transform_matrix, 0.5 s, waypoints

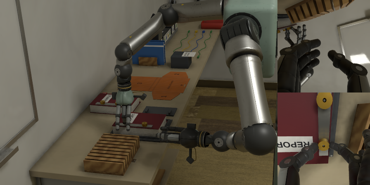R 573 -25 75, -1 6 -100, -9 99 6, 20, tips 0 -20 145, 23 81 144, 0 18 147, -23 81 144. L 357 200 138, 98 -18 -7, 19 91 37, 15, tips 0 18 144, 23 -15 146, 0 -15 146, -23 -15 146. Base. Camera -30 1720 956, 27 -89 -38, -96 -27 -6
right matrix: -0.996 -0.092 -0.007 0.573 -0.092 0.994 0.062 -0.025 0.001 0.062 -0.998 0.075; gripper: 0.020; thumb: 0.000 -0.020 0.145; index: 0.023 0.081 0.144; middle: 0.000 0.018 0.147; ring: -0.023 0.081 0.144
left matrix: 0.005 0.194 0.981 0.357 0.373 0.910 -0.182 0.200 -0.928 0.367 -0.068 0.138; gripper: 0.015; thumb: 0.000 0.018 0.144; index: 0.023 -0.015 0.146; middle: 0.000 -0.015 0.146; ring: -0.023 -0.015 0.146
base: 0.000 0.000 0.000

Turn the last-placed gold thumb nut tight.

right matrix: -1.000 0.012 -0.002 0.547 0.012 0.998 0.061 -0.025 0.003 0.061 -0.998 0.080; gripper: 0.034; thumb: 0.000 -0.027 0.144; index: 0.023 0.097 0.134; middle: 0.000 0.024 0.147; ring: -0.023 0.095 0.135
left matrix: 0.004 0.195 0.981 0.357 0.373 0.910 -0.182 0.200 -0.928 0.367 -0.069 0.138; index: 0.023 -0.016 0.146; ring: -0.023 -0.016 0.146
